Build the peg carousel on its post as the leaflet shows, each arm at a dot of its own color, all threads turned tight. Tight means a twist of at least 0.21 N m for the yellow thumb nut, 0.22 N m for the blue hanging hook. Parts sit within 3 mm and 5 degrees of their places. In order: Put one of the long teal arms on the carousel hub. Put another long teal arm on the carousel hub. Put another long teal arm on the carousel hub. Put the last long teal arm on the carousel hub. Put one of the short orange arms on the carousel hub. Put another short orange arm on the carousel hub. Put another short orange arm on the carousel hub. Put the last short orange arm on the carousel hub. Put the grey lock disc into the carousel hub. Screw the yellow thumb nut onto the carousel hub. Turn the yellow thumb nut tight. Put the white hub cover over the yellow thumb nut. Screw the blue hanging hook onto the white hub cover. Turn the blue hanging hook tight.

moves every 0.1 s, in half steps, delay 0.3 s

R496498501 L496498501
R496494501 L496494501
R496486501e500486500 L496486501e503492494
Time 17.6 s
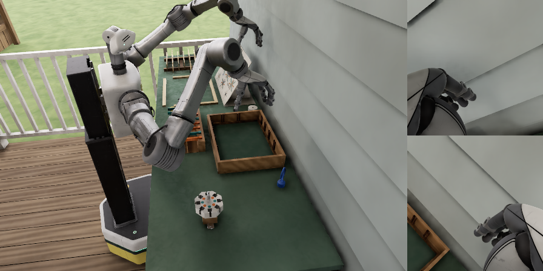C536 R536622461500600500593500536104t509490633i525612635m507613635r489613631e463631411 L549613587500600500407500464104t509510633i525388635m506387635r489387631e462589633

R496474501e500476500 L496476501e504478496
R497464503e500464500 L496464501e504468496
R497456503e500456500 L497456503e504462493
R497446500e499448501 L497448503e502458490
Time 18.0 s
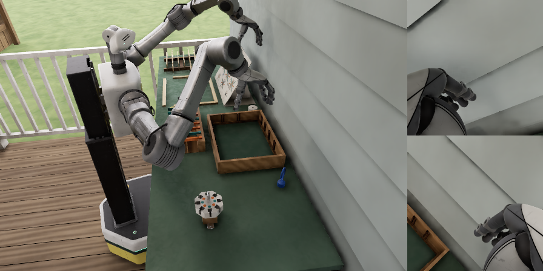C536 R536620461499600500593500536104t509490633i525612635m507613635r489613631e463630411 L549611587500600500407500464104t509510633i525388635m506387635r489387631e462588633

R497448500e499450501 L496448501e502458490
R496454501e500456500 L496454501e504462493
R496458501e500458500 L497458500e504462496
R497458503e500458500 L499460501e504460496
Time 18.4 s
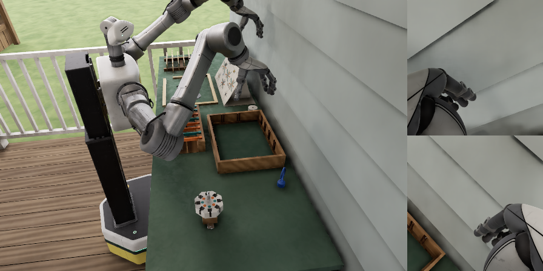C536 R536610461500600500593500536104t509490633i525612635m507613635r489613631e463620411 L549601587500600500407500464104t509510633i525388635m506387635r489387631e462579632

R497454503e500454500 L497456503e503458494
R496452501e500454500 L496452501e503460494
R496454501e500456500 L496454501e503460494
R496456501e500458500 L496458501e504460496
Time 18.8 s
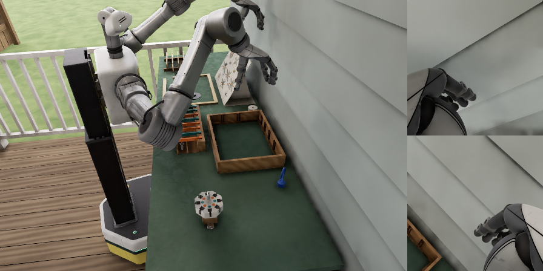C536 R536600461500600500593500536104t509490633i525612635m507613635r489613631e463611411 L549592587500600500407500464104t509510633i525388635m506387635r489387631e462570632

R496456501e500456500 L496456501e504460496
R496454501e500454500 L496454501e503460494
R496456501e500454500 L496456501e503460494
R496454501e500454500 L496454501e503460494
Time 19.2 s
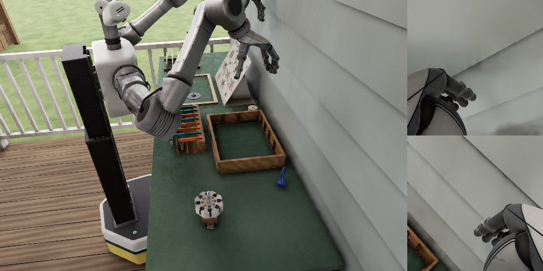C536 R536590461500600500593500536104t509490633i525612635m507613635r489613631e463601411 L549582587500600500407500464104t509510633i525388635m506387635r489387631e462560632

R497454503e500454500 L497454503e503460494
R497458503e500458500 L497460503e503462497
R496468501e501468499 L496470501e504466502
R496480501 L496480501e504478499
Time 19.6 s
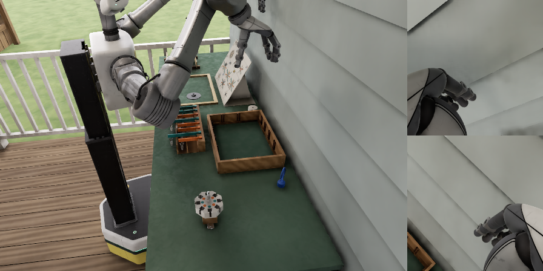C536 R536581461500600500593500536104t509490633i525612635m507613635r489613631e463591411 L549572587500600500407500464104t509510633i525388635m506387635r489387631e462550632

hold
hold
hold
hold
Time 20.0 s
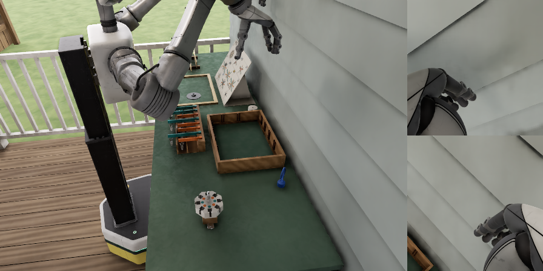C536 R536575461500600500593500536104t509490633i525612635m507613635r489613631e463585411 L549567587500600500407500464104t509510633i525388635m506387635r489387631e462542633

R496496501
B499498499
B498494498
B495487496
B492480494
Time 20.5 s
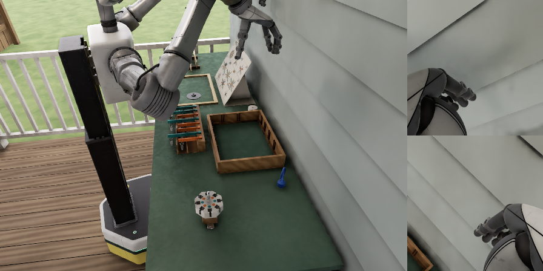C536 R536575461500600500593500536104t509490633i525612635m507613635r489613631e463585411 L549567587500600500407500464104t509510633i525388635m506387635r489387631e462542633

B490474492
L495496494 B488469490
B486463488
B484458487
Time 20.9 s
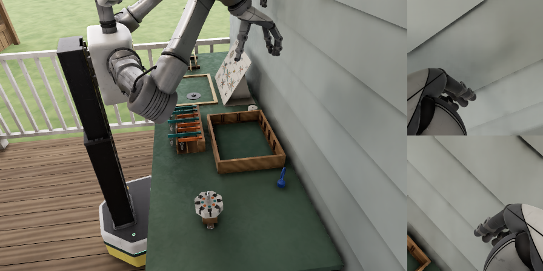C536 R535575454499600500594501535104t509490633i525612635m507613635r489613631e461585404 L550567581500600500406500465104t509510633i525388635m506387635r489387631e463542626

B482454486
B481450484
B480447483
B478444482
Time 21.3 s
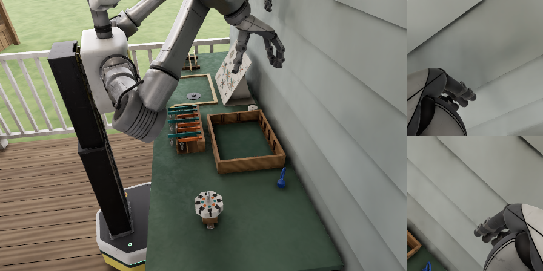C536 R531575431500600500595500531104t509490633i525612635m507613635r489613631e456585384 L551567557500600500405500469104t509510633i525388635m506387635r489387631e466542606

B477442481
B477441481
B477441481
B477442481
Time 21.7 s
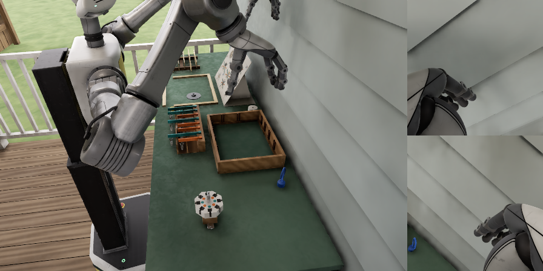C536 R525575399499600500596500526104t509490633i525612635m507613635r489613631e448585356 L551567523500600500404500474104t509510633i525388635m506387635r489387631e468542577

B477442482
B478444483
B479447483
B480450483
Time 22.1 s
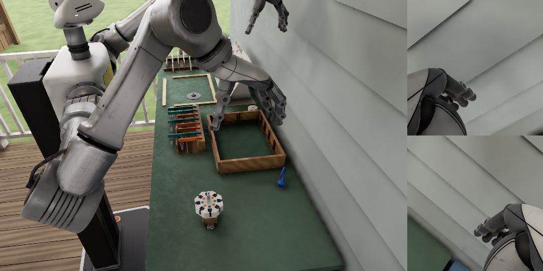C536 R516575363500600500598500521104t509490633i525612635m507613635r489613631e436584324 L549567485500600500402500479104t509510633i525388635m506387635r489387631e469542544

B482453485
B484457487
B485462488
B487468489
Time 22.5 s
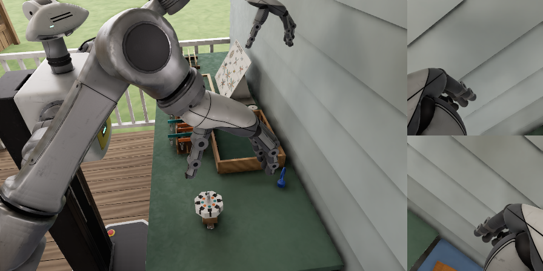C536 R505575330500600500599500515104t509490633i525612635m507613635r489613631e423584296 L545567451500600500401500485104t509510633i525388635m506387635r489387631e469542514

B490473491
B493479494
B495486496
B497493497
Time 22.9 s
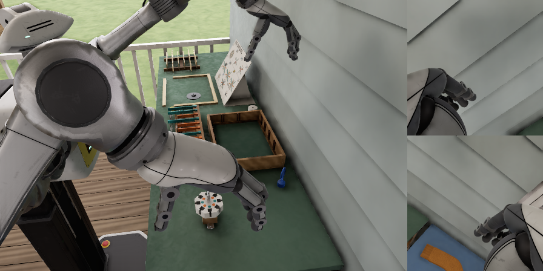C536 R497575307500600501599500512104t509490633i525612635m507613635r489613631e414584277 L541567426500600500401500488104t509510633i525388635m506387635r489387631e467542493

hold
hold
hold
hold
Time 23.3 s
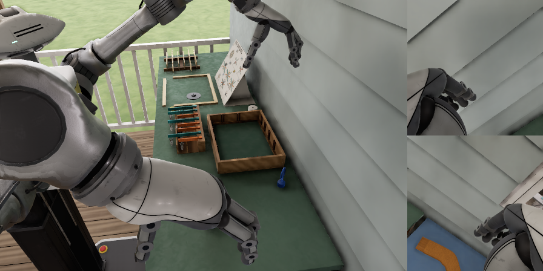C536 R493575299500600500599500510104t509490633i525612635m507613635r489613631e410584269 L539567417500600500401500490104t509510633i525388635m506387635r489387631e467542485

hold
hold
Lr500507501
Lr499535497
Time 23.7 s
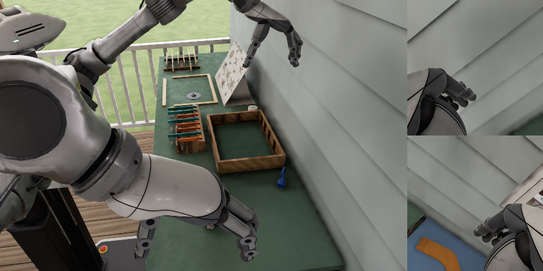C536 R493575299500600500599500510104t509490633i525612635m507613635r489613631e410584269 L539567418500600500401500490104t509510633i525388635m506387635r489387631e467542484

Li501500500r500564471
Lr500557450
L497498503r503527448
hold
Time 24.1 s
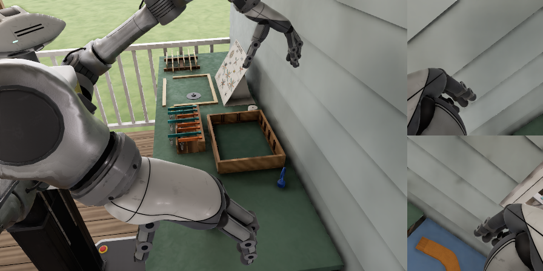C536 R493575299500600500599500510104t509490633i525612635m507613635r489613631e410584269 L539567417500600500401500490104t509510633i525388635m506387635r488401632e467542484

hold
Lr500500497
L491504511500498500500t501495501i500504501m500503500
L484516526500494500500t501492501i500507501m500507500
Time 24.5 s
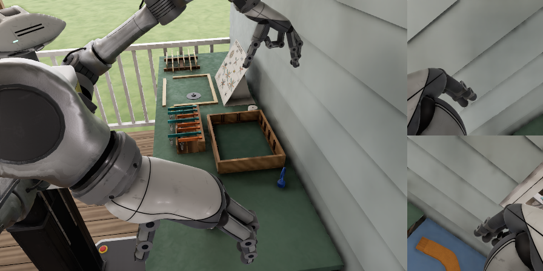C536 R493575299500600500599500510104t509490633i525612635m507613635r489613631e410584269 L539567417500600500401500490104t509510633i526388635m506387635r489457574e467542484

L476530547500488500500t502490500i500509500m500509500
L467544570499480499500t502490500i500510500m500510500
L458554586499474499500t502490500i500510500m500510500
L455560595500470500500t502490500i500510500m500511500
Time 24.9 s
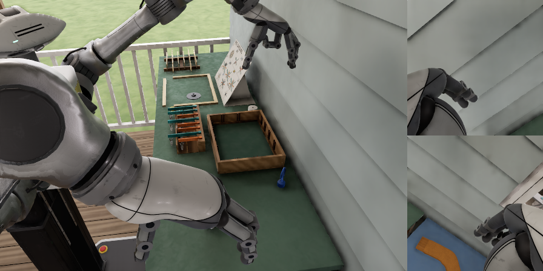C536 R493575299500600500599500510104t509490633i525612635m507613635r489613631e410584269 L537570421500600500401500486094t510503634i526394636m506393635r489457571e466543491

L452564597501468501500t502490500i500510500m500511500
L452564595501468501500t502490500i500510500m500511500
L452566595501466501500t502490500i500510500m500510500
L452566597501466501500t502491500i500510499m500510500
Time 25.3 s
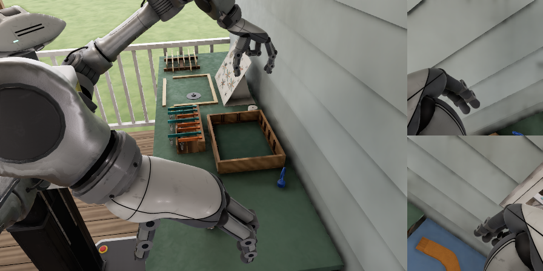C536 R493575299500600500599500510104t509490633i525612635m507613635r489613631e410584269 L530580437502600500405502470071t512492634i526406636m506405635r489457571e464545506

L453566599501468501500t501491500i500510499m500510500
L453564599503468503500t501491500i500510500m500511500
L452564597503466503500t501491500i500510500m500511500
L452566597503466500500t501492500i500504500m500505500
